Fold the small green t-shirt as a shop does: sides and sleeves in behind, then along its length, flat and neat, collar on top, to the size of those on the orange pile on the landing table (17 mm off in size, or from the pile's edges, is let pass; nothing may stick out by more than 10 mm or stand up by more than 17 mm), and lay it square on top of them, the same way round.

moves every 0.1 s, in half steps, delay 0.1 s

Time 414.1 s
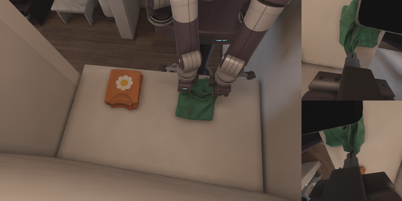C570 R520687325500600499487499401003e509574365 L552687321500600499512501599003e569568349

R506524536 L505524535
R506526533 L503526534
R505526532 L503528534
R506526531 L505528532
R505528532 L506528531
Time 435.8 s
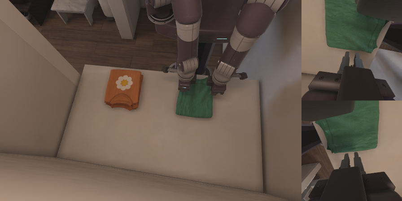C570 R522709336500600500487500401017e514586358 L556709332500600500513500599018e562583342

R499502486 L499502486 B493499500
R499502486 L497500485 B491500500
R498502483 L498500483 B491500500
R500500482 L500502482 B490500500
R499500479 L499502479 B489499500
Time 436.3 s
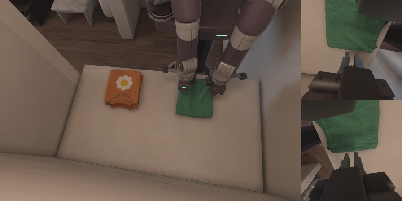C570 R521709336500600500487500401017e514587360 L556709331500600500513500599018e563584344

R498502477 L498500477 B488499500
R498502477 L499500479 B488499500
R496502476 L499502476 B488500500
R499500473 L499502473 B487500500
R499502473 L499502473 B486500500
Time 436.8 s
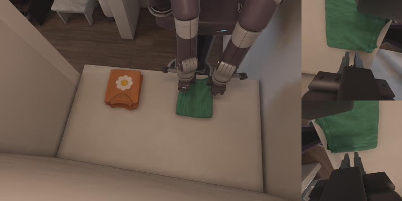C570 R521709335500600500487500401017e513589364 L556709331500600500513500599018e565585348

R497500472 L499500473 B485499500
R496500473 L497500472 B485499500
R497502472 L496500471 B484499500
R497502469 L497502469 B484500500
R498500467 L500502469 B484500500
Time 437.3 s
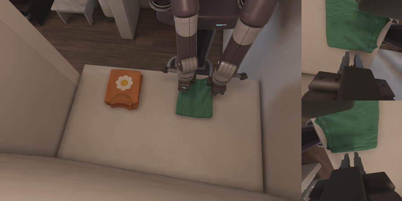C570 R521709336500600500487500401017e513592369 L555709331500600501513499599018e567587354

R497500469 L498500467 B484499499
R497500466 L498500467 B483499499
R495502468 L495500468 B482499500
R498502467 L498502467 B482499500
R498500467 L498502467 B483499500
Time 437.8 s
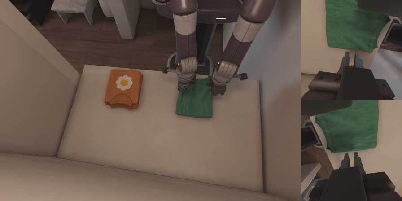C570 R521709335500600500487500401017e513595374 L555709331500600501513499599018e569590360

R497500466 L497502466 B483500500
R497502466 L498500465 B483500500
R498502467 L498500467 B482499500
R498500467 L498500467 B482499500
R495500468 L497500469 B483499500
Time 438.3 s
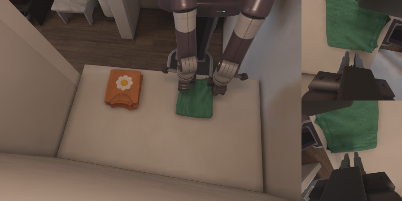C570 R521709335500600500487500401017e513598378 L556709331500600501513499599018e570593365

R495500468 L497500469 B483499500
R497502466 L498502467 B483499500
R497502469 L497502469 B484500500
R498500470 L498500470 B484500500
R498500470 L498502470 B484500500
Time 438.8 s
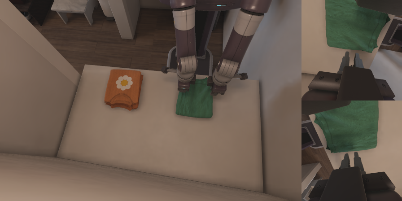C570 R521709335500600500487500401017e513603383 L555709331500600500513500599018e571597371

R496500473 L498500470 B485499500
R496500473 L497500475 B486499500
R497502475 L497500475 B486499500
R499502473 L497500475 B486500500
R499500476 L499502476 B487500500
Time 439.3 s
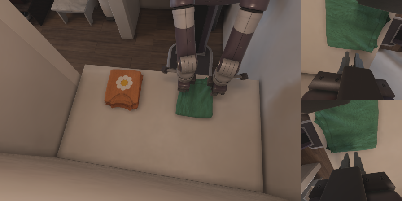C570 R521709335500600501487501401017e513607388 L555709331500600501513499599018e573602376

R499500479 L499500476 B488499500
R496502479 L499502479 B488499500
R496502479 L497502482 B489500500
R500500482 L498500483 B490500500
R500500484 L501500483 B491499500
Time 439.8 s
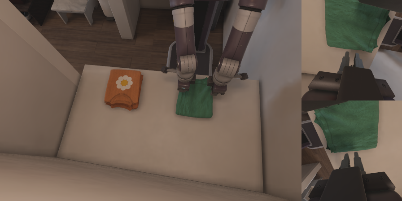C570 R521709335500600500487500401017e514612392 L555709331500600501513499599018e573607380

R497500485 L498502483 B491499500
R497502487 L497502487 B492500500
R499502489 L499500489 B493500500
R500500490 L502500491 B495500500
R499502492 L499500492 B495500500
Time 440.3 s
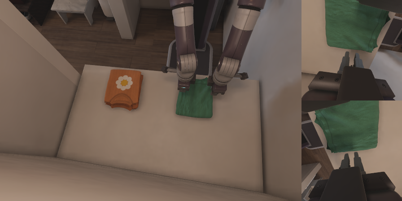C570 R521709336500600500487500401017e514616394 L555709331500600500513500599018e574610383

R499500492 L498500493 B496500500
R500500497 L500502497 B497500500
R500500500 L500500500
B499500500
L498500499
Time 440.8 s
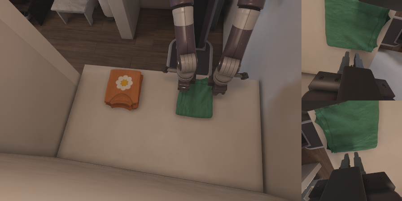C570 R521709336500600500487500401017e514618395 L556709331500600500513500599018e574612385

hold
hold
hold
R502504507 L499504507
R504508514 L500508516
R505514519 L498512522
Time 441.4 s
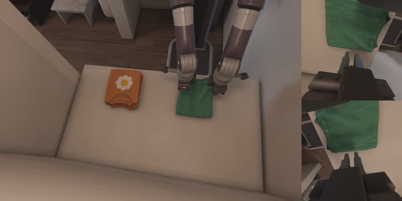C570 R521709336500600500487500401017e514618395 L555709332500600500513500599018e574612385

R504516521 L498516524
R504518521 L499518523
R506520521 L498520522
R506522518 L499524520
R504524517 L499524517
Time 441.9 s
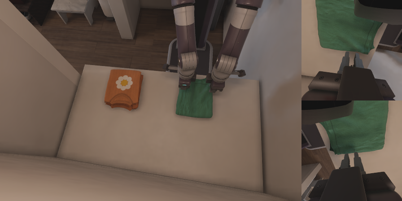C570 R523714341500600500487500401017e515616397 L555713337500600500513500599018e573611386

R504528514 L500526516
R504528514 L499528514
R504528511 L500530513
R502528510 L500528510
R502528507 L499526507
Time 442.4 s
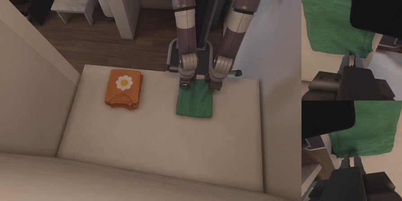C570 R524721344500600500487500401017e516620397 L555721341500600500513500599018e572615386

R501526506 L499526507
R500522503 L501524506
R500518503 L500520503
hold
R500504503 L500504503
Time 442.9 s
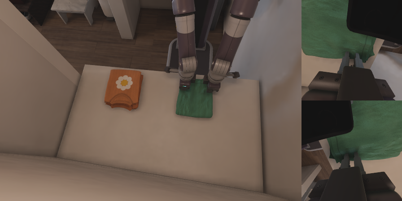C570 R524727345500600500487500401017e516624396 L555726342500600500513500599018e572618385

hold
hold
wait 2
R500504503 L500504503
hold
hold
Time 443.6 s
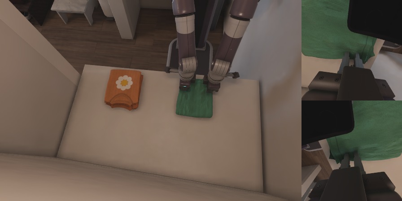C570 R524727345500600500487500401017e516624396 L555727342500600500513500599018e572619385

R500502500
hold
L500504500
R500504503
hold
L500502503
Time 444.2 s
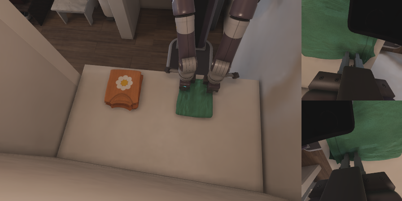C570 R524728345500600500487500401017e516624396 L555727342500600500513500599018e572619385

R501502506 L501502508
R502502510 L501502511
R501504514 L501504514
R501504514 L501504514
R503502513 L501502511
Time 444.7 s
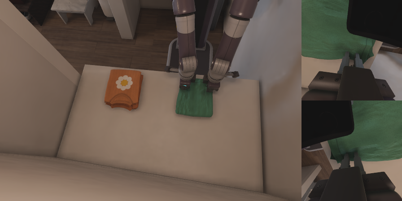C570 R524728347500600500487500401017e516623397 L555728344500600500513500599018e572618385

R501502514 L503502513
R501502514 L501502514
R501504514 L501502514
R501504514 L501504514
R501502514 L501504514
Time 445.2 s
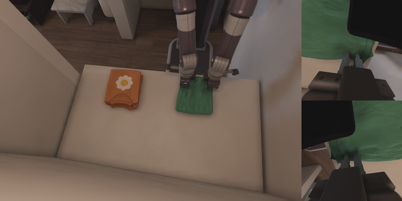C570 R525728350500600500487500401017e517621398 L555728347500600500513500599018e571616386

R501502514 L501502514
R501504514 L501502514
R501504514 L501504514
R503502513 L503504513
R502502510 L502502510
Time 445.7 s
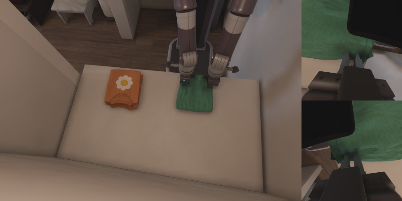C570 R525728353500600500487500401017e517619399 L556728350500600500513500599018e571614387

hold
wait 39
R499504502 L499504502
R501504506 L501504506
R501504511 L501502511
R501502514 L501502514
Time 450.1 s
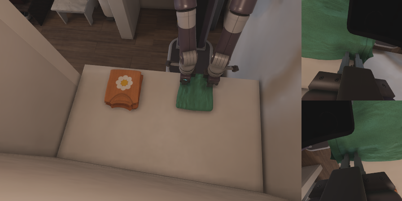C570 R525728354500600500487500401017e517619399 L556728351500600500513500599018e571614387

R503502515 L501504514
R503504515 L501504514
R501504514 L501502514
R501504514 L502504517
R503504515 L502504517
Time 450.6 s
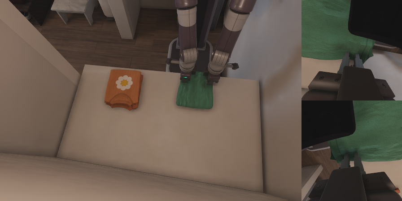C570 R525728357500600500487500401017e517617400 L556728354500600500513500599018e571612388

R503504515 L501502514
R503502515 L501504514500500500500
R502504517 L501504514
R500504516 L501502514
R501504514 L500504516
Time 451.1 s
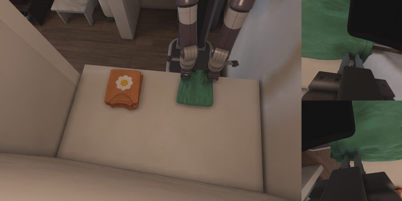C570 R526728361500600500487500401017e518615401 L557728357500600500513500599018e570611389

R501504514 L500504516
R501504511 L501502511
hold
hold
L502504501
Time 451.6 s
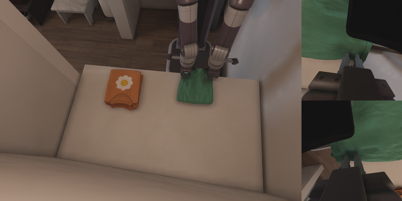C570 R526728363500600500487500401017e518614402 L557728360500600500513500599018e570610390

hold
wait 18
R500494503500498500500 L502492501
R500482503 L502482501
R500476503 L502476501
R500476503 L500476503
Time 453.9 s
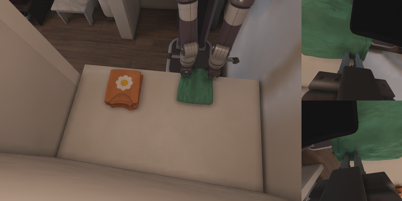C570 R526725363500600500488500401017e518611403 L557725360500600500513500599018e571607390

R500474503 L500474503
R501474506497500500506 L501474506497500500505
R499472507491500498500 L502472507492500504500
R500474513487500497510 L501474511488500505506
R501474514483500496500 L501474514484500507500
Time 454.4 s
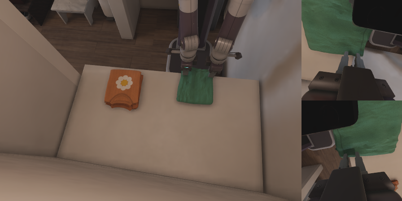C570 R526719364501600496488496401029e518606405 L558718361498600496513504599029e571601393

R502478517480500496505 L502478517480500509505
R502484517478500495500 L503484518480500509500
R502488520480500496505 L503490518481500508505
R502492520480500496500 L503492518481500508500
R502494520481500495505 L502492520481500508505
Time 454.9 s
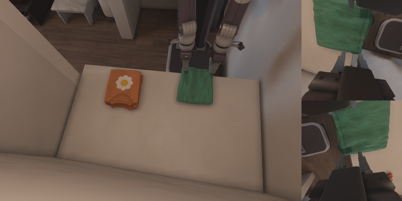C570 R527713369505597475487476404039e517596414 L558713365490597476511525596039e573592399

R502494523481500495500 L502494523482500509500
R501494524478500495505 L504496524482500509505
R501496524478500495500 L505496525480500509500
R501496524479500494505 L504496524480500509505
R501498524479498494500 L504500524480500509500
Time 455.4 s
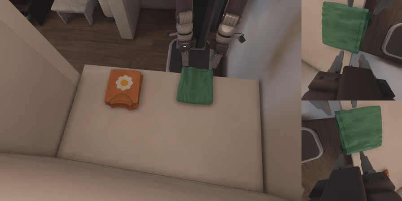C570 R527712374509591459485460409054e516594420 L560711371483591461509541591054e574591402

R501500524478498495505 L505500522480500509505
R502500523478500495500 L505500522480500509500
R501502521478500492505 L504502521480502512505
R501506521478498492500 L505506522480504512500
R501510521476496491505 L506510521479506514505
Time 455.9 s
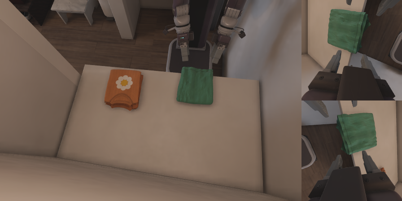C570 R527711380515580441483444419064e516596424 L561711376474580445505558582064e573596403

R502516520476492491500 L505516519479508514500
R502520520475490493504 L504522521479510514504
R500522518475490495500 L503524518479510514500
R499524517475490495503 L504524517477510512500
R498524512477490497500 L505524512478510511500
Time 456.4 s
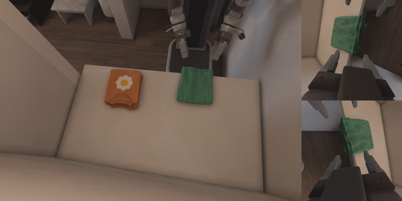C570 R527716385525564427485428432076e514609423 L562715381461564434503573569073e577612399

R498524509477492499500 L504522508478510508504
R498524506479494501500 L502522504481508505500
R499524504480496502503 L503524503481506505500
R497524503479496504500 L503526503482506503500
R497524503481496505500 L503526503480506502503
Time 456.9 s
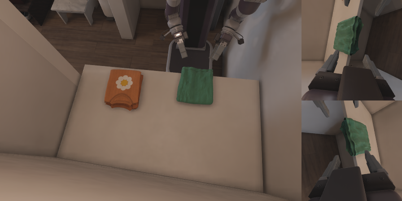C570 R527722387529548418489416447079e511625423 L563721382452548426503585553077e584630397

R497526503483496504500 L502524504483506502500
R497524503485496503500 L503522503484504500500
R497524503485496503500 L503522503486504501500
R497522503486498504500 L502522501486504501500
R499520502489498504500 L502520501487502500500
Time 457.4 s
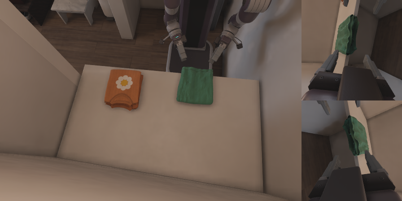C570 R526728387531536412494408460079e510639424 L563727383448536422504592540080e590644399

R499518502490498502500 L503518503490502500500
Re502532460 L502512501
R499504502
hold
L500500503
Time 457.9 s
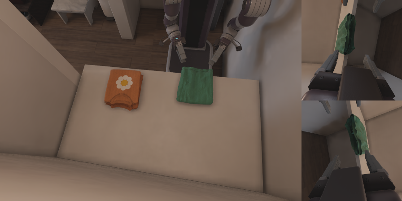C570 R526731387532532411496406465079e509647420 L563730382447531421504594534080e592651400

hold
hold
R501502498496500502503 L500502497496500499503
R500502497492502501506 L497504495493498499505
R499504494492502501500 L495504493492498501500
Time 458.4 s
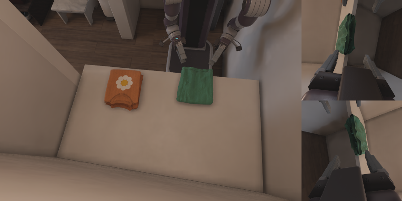C570 R526731387531530410496406467085e510648420 L563730382447530420505594532085e592651400

R501504493492500501503 L495502493492500501503
R503504490490500502500 L495502491492500501500
R503502487490500502500 L495504488490500502500
R501502486492500501500 L493504486490500502500
R500502484492500501500 L493502486492500501500
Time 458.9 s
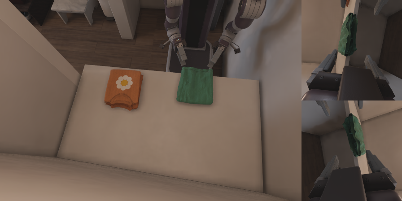C570 R527731383531522407497403476088e511653421 L562731379447522418503597524088e589656402

R501502483492500501500 L491500482492500501500
R502502478492500501500 L490500481493500499500
R503502477494500501500 L488502480494500501500
R502500476494500501500 L488500477494500501500
R503500477494500501500 L491500477494500501500
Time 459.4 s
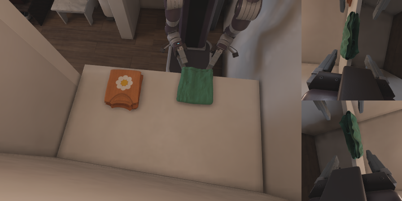C570 R527731378531516406498402482088e511655420 L559731374447516417502598518088e586657402

R503500477 L489502478
R503500477497500500500 L491502480497500500500
R502502481497500500500 L492500481497500500500
R504502483 L493500484497500500500
R504500483499500502500 L493500484497500500500
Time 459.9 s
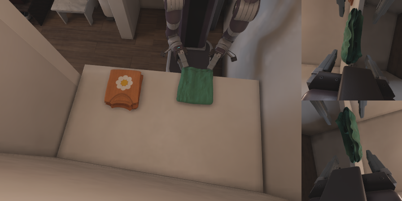C570 R528731371531513406498401486088e511656419 L556731368447513416502599514088e584657401

R501500486 L495500488
R500500490499500502496 L495500491500500500496
R501498496 L497500497
R500498503 L500498503500500500496
R501496506500500500496 L502496507
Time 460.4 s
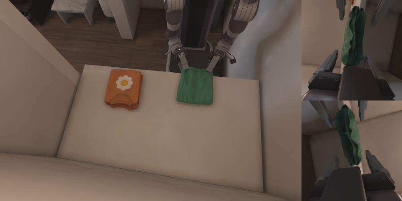C570 R528731369531512406499401487084e511656418 L555731366447513416502599514080e583657400

R502494507 L501494506500500500496
R502494507498500499496 L501494506
R501494506 L501494506498500499496
R499494504500500500496 L501494506
R500494503 L499494504500500500496
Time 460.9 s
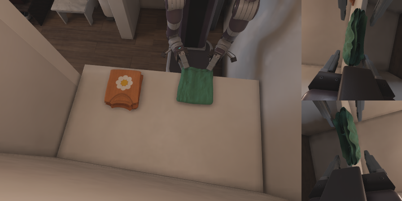C570 R529729370531512406499401487072e512655418 L555729367447513416502599513072e583656400

R500496503500500500496 L500496503
R500496503 L502496501500500500496
R500496500500500500496 L500498500
L498498499499500502496
R500500500500500500496
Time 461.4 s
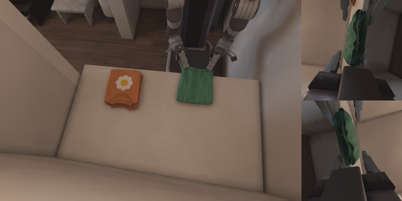C570 R529728370530512406499401487064e512653418 L555727367447513416502599514060e583654400

L500502500500500500496
R500502500500500500496 L502502501
L502502501500500500496
R500502503500500500496
L499500502500500500496
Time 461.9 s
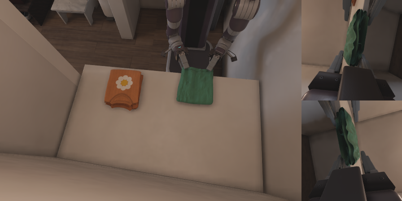C570 R529728370530513406499401486052e512653418 L556727367447512416502599513052e583654400

R500500500500500500496
R500500500 L499502502500500500496
R499502502498500499496 L502502501
R500502503 L502500501500500500496
R502500501500500500496
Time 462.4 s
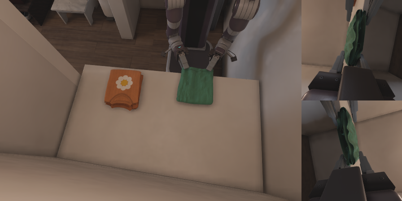C570 R528728370531512406498401487044e512653418 L556727367447513416502599514040e583654400

R500500500 L499502502500500500496
R500502500500500500496
hold
hold
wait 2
R500500500 L500498500
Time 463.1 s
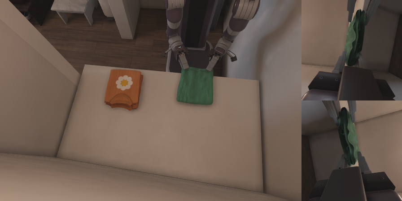C570 R529728370531512406498401487036e512653418 L555727367447513416502599514036e583654400

R498498499500500500496 L500498497500500500496
R500498497 L500498497
R500498497500500500495 L498498496500500500496
R500500497 L500500497
R498502499500500500496 L500502497500500500496
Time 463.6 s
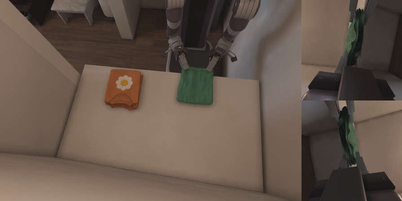C570 R528727369531512406498401487027e512652418 L555727366447513416502599514028e583653400

R498502499
R500502500500500500496 L500502500500500500496
R500504500
R500504500500500500496 L500504500500500500496
hold
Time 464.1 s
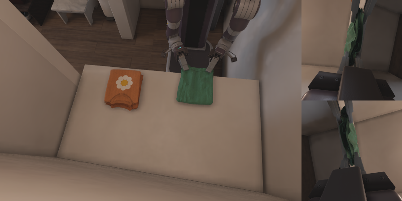C570 R528728369531512406498401486015e511653418 L555727366447513416502599514016e583653400

R500504503500500500496 L502504501500500500496
L500502503
R500502500500500500497 L499502502500500500497
R500500500
R499500502500500500497 L500500500500500500497
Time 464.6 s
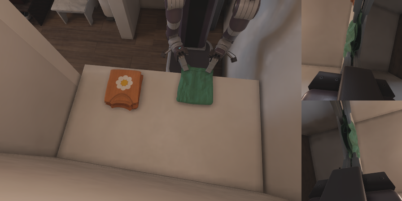C570 R528728369531512406498401486008e511653418 L555728366447513416502599514009e583654400

L502500501
hold
hold
hold
R502498501503500500500 L499498502
R502494501506500499500 L497494500503500500500
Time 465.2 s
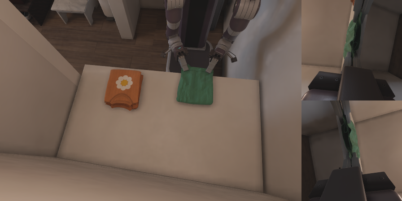C570 R528728369531513406498401486007e511653418 L555727365447513416502599514008e583654400

R502492501507500498500 L498492499506500499500
R500490500507500498500 L500492500508500499500
R500490500508500499500 L500492500508500499500
R500490500508500499500 L500492500508500499500
R500490500508500499500 L500490500508502499500
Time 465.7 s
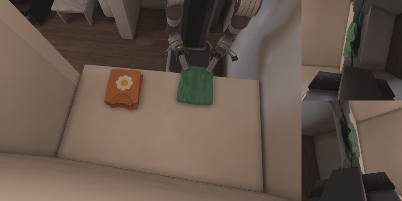C570 R528725369531519407497402479007e511647417 L555725365447519417503598521008e583649399

R500490500508500499500 L500488500508502499500
R501490498510500498500 L500490500510500498500
R501490498511500499500 L498490499511500499500
R500488500511500499500 L498488499511500499500
R500488500511500499500 L498488499511500499500
